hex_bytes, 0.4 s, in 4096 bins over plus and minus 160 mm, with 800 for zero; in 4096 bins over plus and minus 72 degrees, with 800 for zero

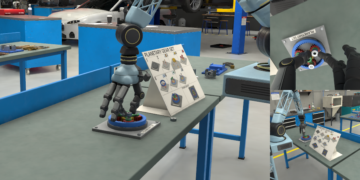R -16 406 1442, 1 100 2, -72 2 -70, 20, tips 0 -24 175, 30 97 175, 0 19 178, -30 97 175. Camera 1351, 1 22 97, 100 -3 0

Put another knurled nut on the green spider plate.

7F980287680180282BF9F800800800800800800800800800800800800
